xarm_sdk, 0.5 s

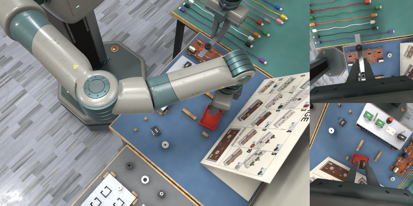R 701 -16 91, -1 0 -100, -37 93 0, 28. L 549 209 118, 0 0 -100, 100 1 0, 18. Base. Camera 767 -409 920, -25 31 -92, 76 65 0
right.set_servo_cartesian([700.6, -16.1, 91.2, 179.8, -0.7, -158.1])
right.set_gripper_position(189)
left.set_servo_cartesian([548.9, 208.5, 118.4, 179.9, -0.2, 90.4])
left.set_gripper_position(116)
base.move(0.0, 0.0, 0.0)

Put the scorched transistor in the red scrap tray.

right.set_servo_cartesian([707.4, -18.2, 56.4, 180.2, 0.2, -167.4])
right.set_gripper_position(162)
left.set_servo_cartesian([548.5, 208.4, 118.8, 179.9, -0.3, 90.4])
left.set_gripper_position(100)
base.move(-0.1, 0.2, 0.0)
